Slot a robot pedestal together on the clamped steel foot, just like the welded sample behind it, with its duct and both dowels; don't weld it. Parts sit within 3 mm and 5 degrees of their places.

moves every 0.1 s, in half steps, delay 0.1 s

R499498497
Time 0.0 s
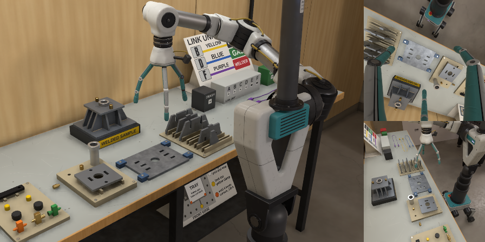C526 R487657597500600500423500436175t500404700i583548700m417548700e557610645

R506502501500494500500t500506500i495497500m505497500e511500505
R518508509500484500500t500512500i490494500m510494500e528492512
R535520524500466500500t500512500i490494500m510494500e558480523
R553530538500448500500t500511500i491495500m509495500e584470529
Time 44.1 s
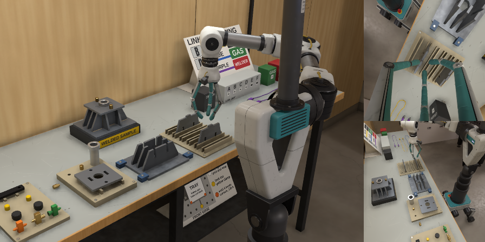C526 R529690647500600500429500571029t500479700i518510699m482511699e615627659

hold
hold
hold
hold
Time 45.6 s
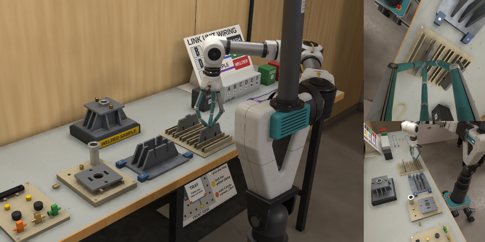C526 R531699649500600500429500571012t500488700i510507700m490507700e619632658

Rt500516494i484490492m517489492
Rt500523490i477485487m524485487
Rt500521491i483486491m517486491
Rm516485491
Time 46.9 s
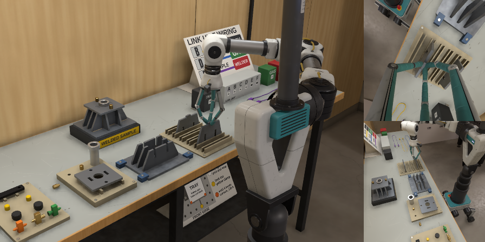C526 R531697649500600500429500571003t500490699i504505697m496505698e619630658

hold
Rt500524489i483481489
hold
hold
R500476496t500525489i483481489m517480488
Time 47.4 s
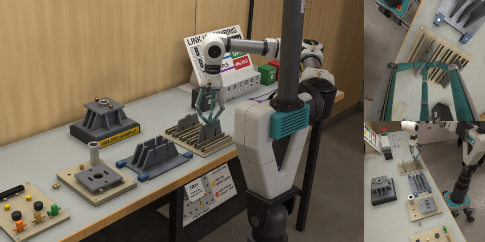C526 R531696649500600500429500571002t500489698i504504697m496504698e619630658

R500454496
R496418494
R490394488500506500500i484481489m517480489
R467388472500526500500
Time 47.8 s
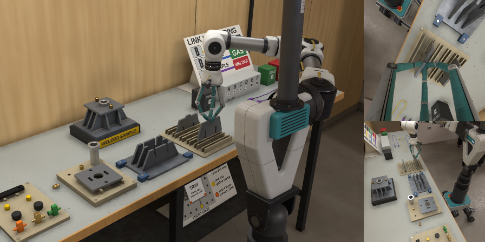C526 R531689649500600500429500571002t500489698i504504697m496503697e618627658

R441402452500548500500e434452502
R419430434501566498500t500526489i485481490m516480489e405452501
R406456424501576498500
R402476419501580498500m515479490
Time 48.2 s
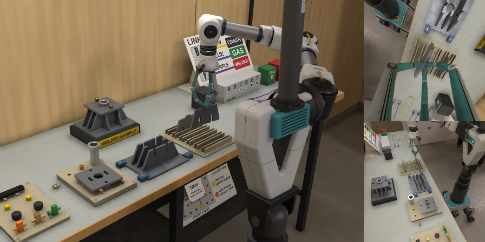C526 R524676643500600500444500583002t500488698i504503697m496503697e609621659

R400486418501582498500
R400492418501582498500i486480490m514479490
R400496418501584498500
R400496418503584499500
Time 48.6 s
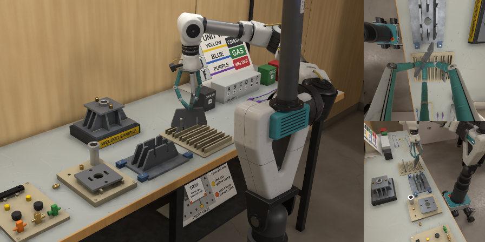C526 R508674631502600500484500599002t500488698i504503697m496503698e590616657

R400496418502584501500e391478467
R399496416502584501500t500527489i487480491m513479490e394474462
R401498417502582501500
R404504420503580499500
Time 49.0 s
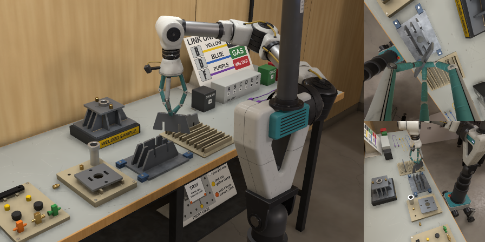C526 R493674619503600500529499596002t500488699i505503697m496503698e572613652

R411508428503574499500
R432518443503558499500i488480491
R455522460502538501500
R476518477501522503500i489480491m512479490
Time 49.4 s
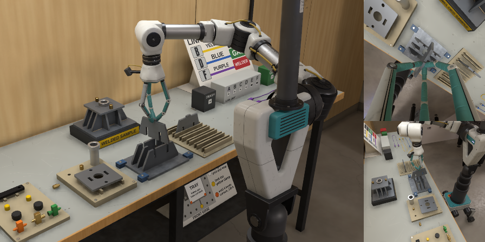C526 R479676608504600500564497577002t500488699i504503697m495503698e556611645

hold
hold
hold
hold
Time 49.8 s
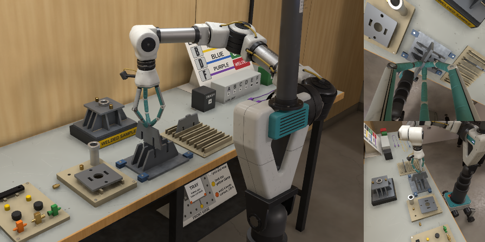C526 R475679606503600500571498570003t500488699i505503697m495503698e554612644

hold
hold
R503500499499498502500
R505504503498498504500
R505510503
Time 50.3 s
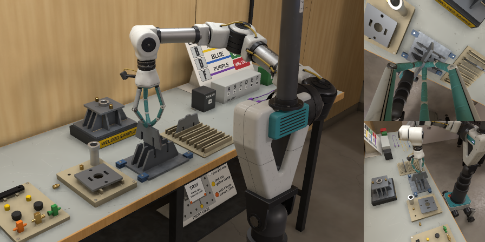C526 R476679606503600500571498571003t500488699i505503697m495503698e554612644

R504512500498498504500
R502514496
R500514496
hold
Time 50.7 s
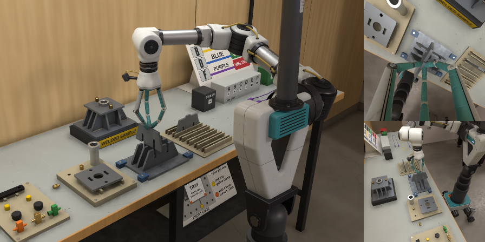C526 R476681606501600499570500571003t500488699i505503697m495503698e555614645

Rt500528488m512479491
hold
hold
R502508496
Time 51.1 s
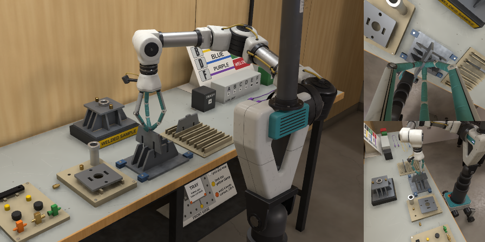C526 R476683606501600499570500571003t500488699i505503697m495503698e555615645

R500522496
R500530496
R499530497
R500526496
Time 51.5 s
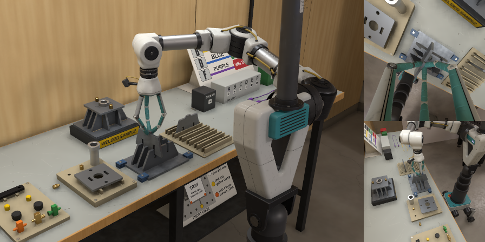C526 R476687606501600499570500571003t500488699i505503697m495503698e555616646

R500526496
R500528496
R499534497
R499536497
